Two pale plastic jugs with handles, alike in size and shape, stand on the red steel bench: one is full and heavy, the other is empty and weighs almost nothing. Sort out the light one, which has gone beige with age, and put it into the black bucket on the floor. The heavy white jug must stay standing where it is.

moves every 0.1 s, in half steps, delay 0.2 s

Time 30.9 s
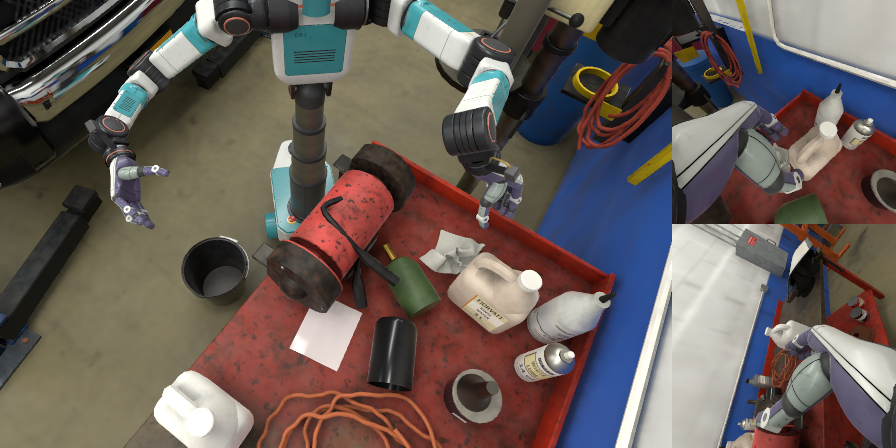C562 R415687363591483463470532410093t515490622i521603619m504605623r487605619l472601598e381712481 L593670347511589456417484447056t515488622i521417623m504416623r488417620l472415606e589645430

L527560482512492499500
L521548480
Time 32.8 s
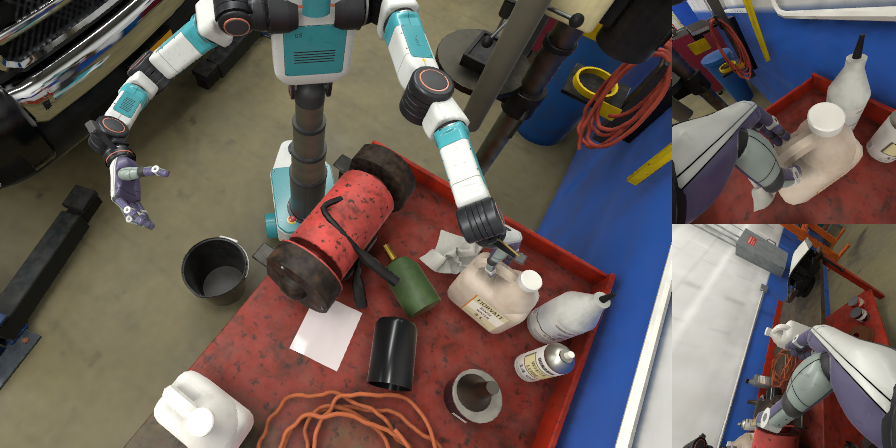C562 R415687363591483463470532410093t515490622i521603619m504605623r487605619l472601598e380713481 L607703337515593466424489436036t515481622i521430623m504429623r488430620l473426608e559657417

R500498500 L500498500t500495500i500506500m500505500r500506500l500507500
R498500500 L498500500t500498500i500506499m500505500r500506500l500507500
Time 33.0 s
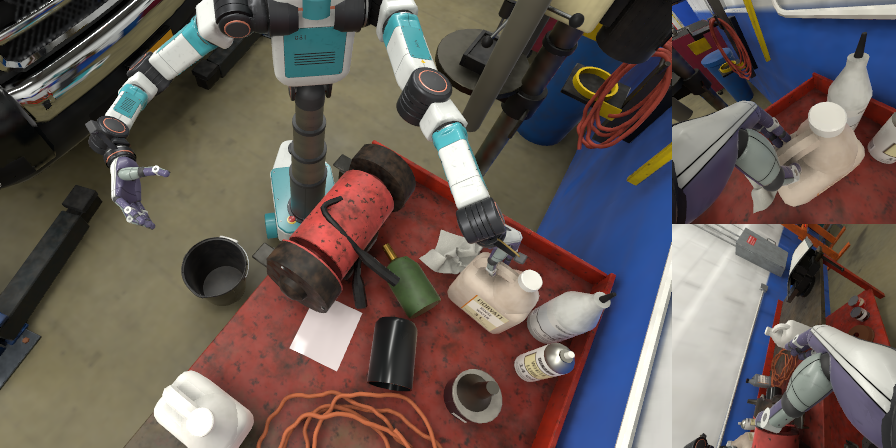C562 R415687363591483463470532410093t515490622i521603619m504605623r487605619l472601598e380713481 L608703338515593466424489436030t515478622i521433623m504432623r488434620l472429608e559658417

Lt500500499i500501500m500505500r500506500
Lm500505500r500506500l500504500
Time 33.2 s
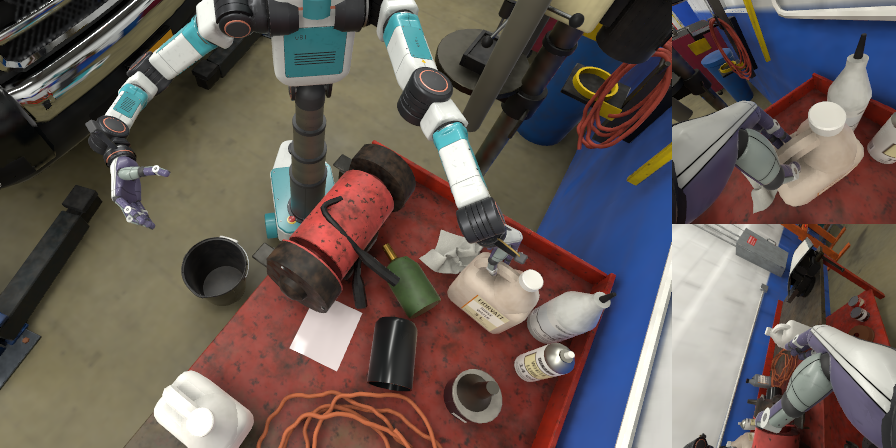C562 R415687363591483463470532410093t515490622i521603619m504605623r487605619l472601598e380713481 L607703337515593466424489436028t515478623i521435623m504435623r488437620l472433608e559658417

Lm500505500r500501499l500504500
R500500502 Lt500492499i500503500m500500499r500502499l500504500
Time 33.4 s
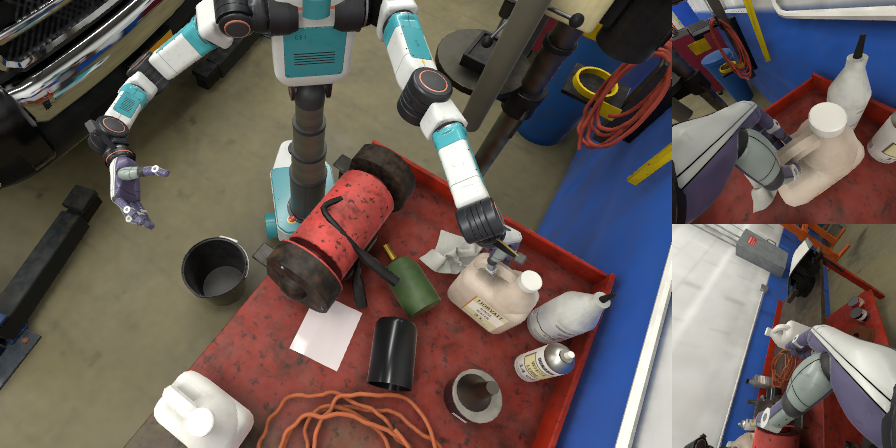C562 R414687363591483463470532410093t515490622i521603619m504605623r487605619l472601598e380713481 L607703337515593466424489436028t515480622i521435623m504437623r487440620l472436608e559658417

R502500500 Lt501483497i500507499m500501499r500502499
Lt501477494i499511498m500503498
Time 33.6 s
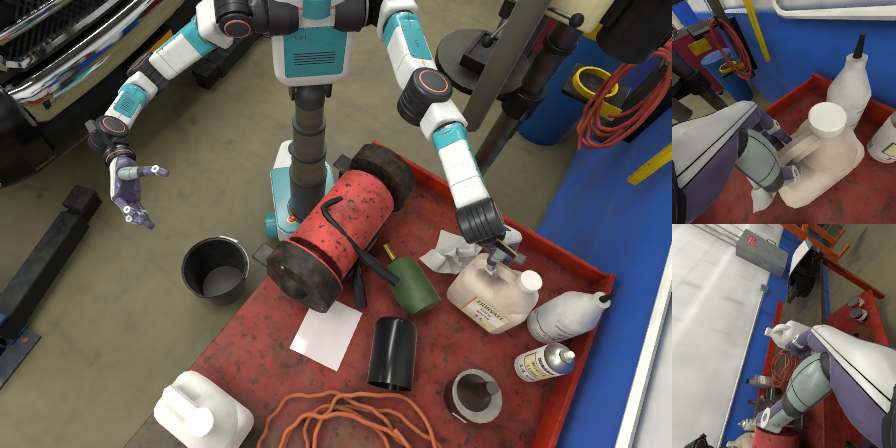C562 R414687363591483463470532410093t515490622i521603619m504605623r487605619l472601598e380713481 L607703337515593466424489436028t515480622i521436623m504439623r487440619l472439608e559658417

Lt501478494m500506498r500503499
Lt501478493i499512497m500507497r501504499l500502500
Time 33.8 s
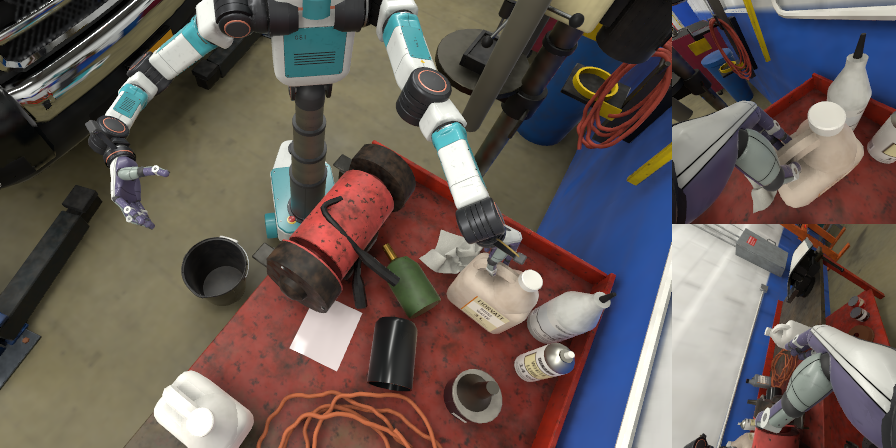C562 R415687363591483463470532410093t515490622i521603619m504605623r487605619l472601598e380713481 L607703337515593466424489436025t515477622i521437623m504438623r487440620l472440608e558658417

Lr501505498
L500498500m501506498
L500498498498500498500
Le518504503
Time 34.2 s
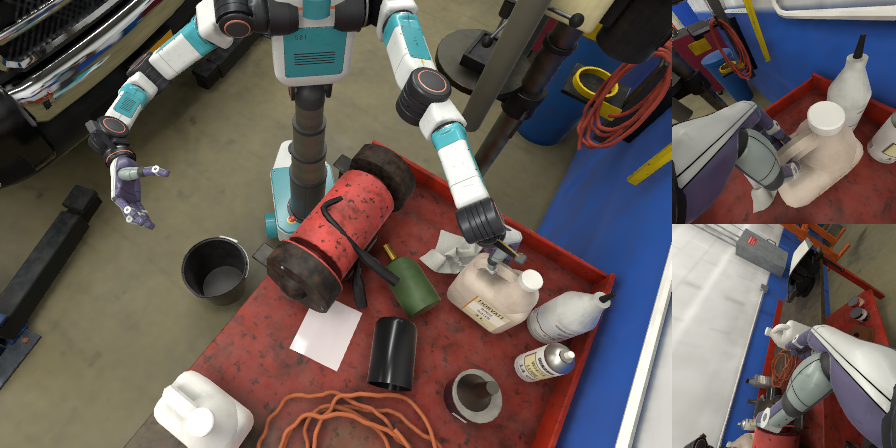C562 R415687363591483463470532410093t515490622i521603619m504605623r487605619l472601598e380713481 L607703337515593466424489436025t516477622i521437623m504438623r488440620l472441608e559658417

L500498502500500500500t500478494r500503499e533506506
L498498504e555508508
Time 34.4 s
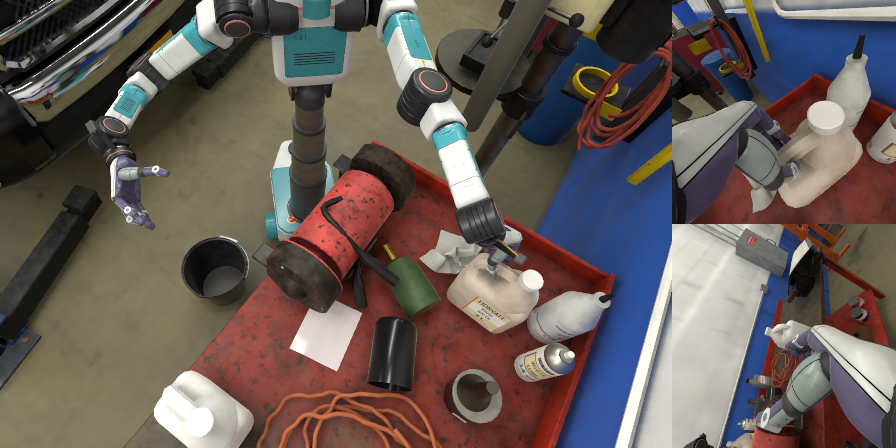C562 R415687362591483463470532410093t515490622i521603619m504605623r487605619l472601598e380713481 L608703337516593466424489436025t516477622i521436623m504438623r488441619l472442608e558658417

Le494500498
R500500500 L502492500e490494497
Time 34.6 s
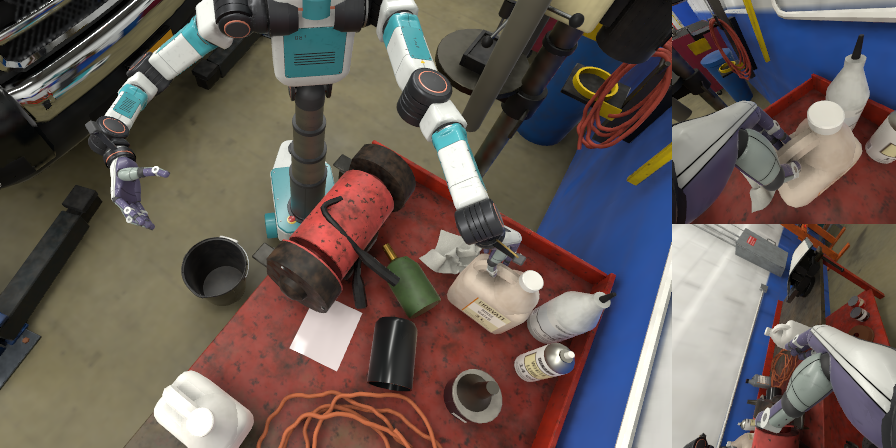C562 R414687363591483463470532410093t515490622i521603619m504605623r487605619l472601598e380713482 L607703337516593466424489436025t516477622i521436623m504438623r487440619l472442608e564659418

R496502498 L498472504e539490507
L509452513e567486517
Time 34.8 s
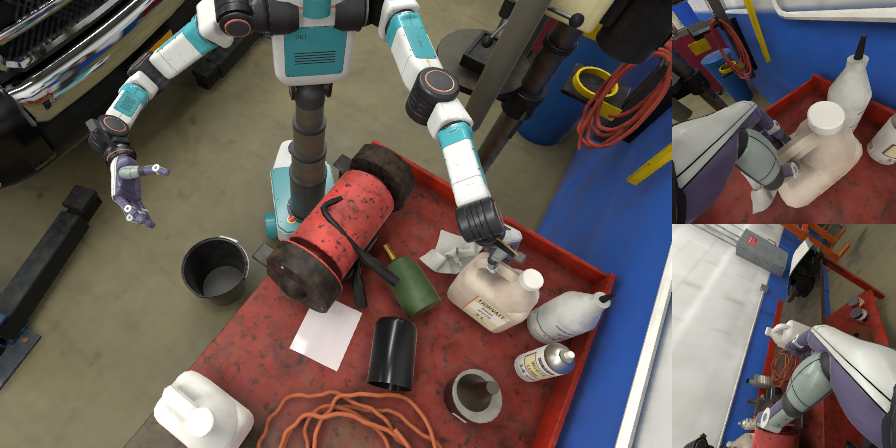C562 R415687363591483463470532410093t515490622i521603619m504605623r487605619l472601598e380713481 L607703337515593466424489436025t516477622i521436623m504438623r487440619l472442608e562658418

L516432521e566476519
L508418523e551466518
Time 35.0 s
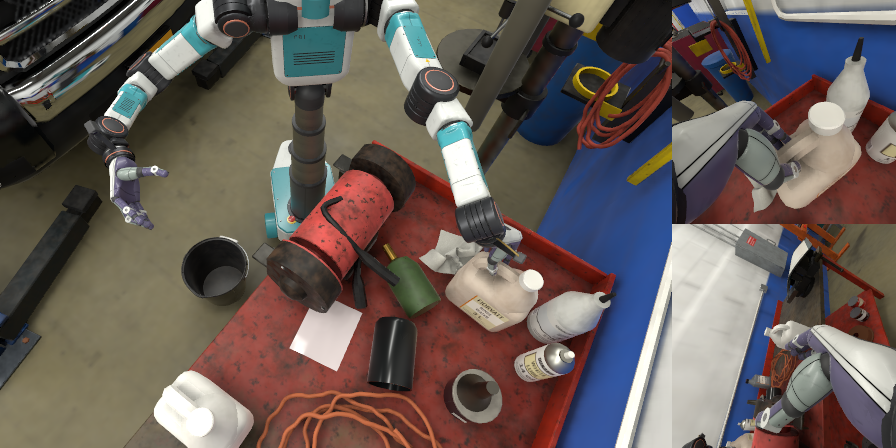C562 R414687362591483463470532410093t515490622i521603619m504605623r487605619l472601598e380713481 L607699338516593466424489436025t516477622i521436623m504438623r487440619l472442608e569656420

L498400524e537456517
L496396528e527450518
